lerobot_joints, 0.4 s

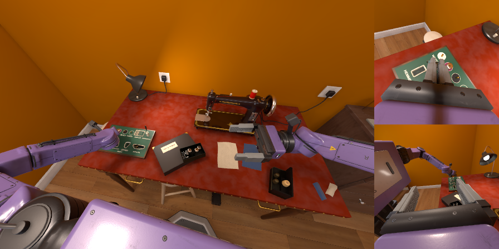R joints 137 54 26 121 49 -68 73, 381 -72 332, -21 97 -7, 98 22 1, 94. L joints 90 92 54 114 -6 73 96, 444 571 68, 48 62 -62, 83 -56 8, 9. Torso joints 734. Base. Camera 123 19 695, 61 16 -77, 26 -97 0
{"right_j1.pos": 137.4, "right_j2.pos": 53.6, "right_j3.pos": 26.2, "right_j4.pos": 120.9, "right_j5.pos": 48.7, "right_j6.pos": -67.5, "right_j7.pos": 73.1, "right_grip.pos": 100, "left_j1.pos": 90.0, "left_j2.pos": 92.4, "left_j3.pos": 54.4, "left_j4.pos": 113.5, "left_j5.pos": -6.4, "left_j6.pos": 73.3, "left_j7.pos": 95.7, "left_grip.pos": 9, "t1.pos": 734.0, "forward.pos": 0.0, "left.pos": 0.0, "turn_left.pos": 0.0}

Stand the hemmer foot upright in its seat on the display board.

{"right_j1.pos": 137.4, "right_j2.pos": 53.6, "right_j3.pos": 26.2, "right_j4.pos": 120.9, "right_j5.pos": 48.7, "right_j6.pos": -67.5, "right_j7.pos": 73.1, "right_grip.pos": 100, "left_j1.pos": 97.0, "left_j2.pos": 95.1, "left_j3.pos": 59.8, "left_j4.pos": 102.6, "left_j5.pos": 41.3, "left_j6.pos": 68.3, "left_j7.pos": 75.5, "left_grip.pos": 0, "t1.pos": 734.0, "forward.pos": 0.1, "left.pos": 0.0, "turn_left.pos": 0.0}
